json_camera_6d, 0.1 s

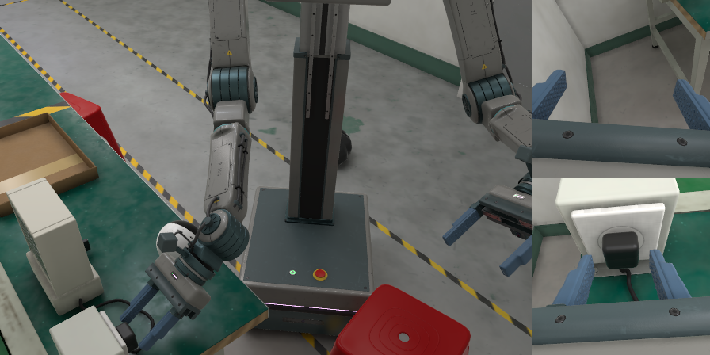R -212 251 828, -67 73 -11, -63 -48 61, 56. L 336 116 794, -76 64 -15, -39 -25 88, 110. Camera 775, 0 -79 -62
{"right": {"position": [-0.212, 0.251, 0.828], "rotation": [-0.392, -0.481, -0.785, -0.630, -0.482, 0.609], "gripper": 0.056}, "left": {"position": [0.336, 0.116, 0.794], "rotation": [-0.526, -0.728, -0.441, -0.390, -0.255, 0.885], "gripper": 0.110}}

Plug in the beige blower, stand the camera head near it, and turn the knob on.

{"right": {"position": [-0.188, 0.209, 0.837], "rotation": [-0.545, -0.546, -0.636, -0.497, -0.400, 0.770], "gripper": 0.068}, "left": {"position": [0.336, 0.115, 0.794], "rotation": [-0.526, -0.728, -0.440, -0.390, -0.253, 0.885], "gripper": 0.110}}
